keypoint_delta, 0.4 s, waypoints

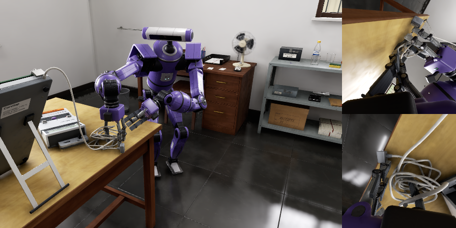R -260 577 1026, 0 100 -4, -99 1 17, 56. L -208 555 1145, -73 38 -57, 20 -68 -70, 0. Camera 1376, 0 40 92, 100 -1 0

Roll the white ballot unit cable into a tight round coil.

R492493501504501499495501501 L500500500
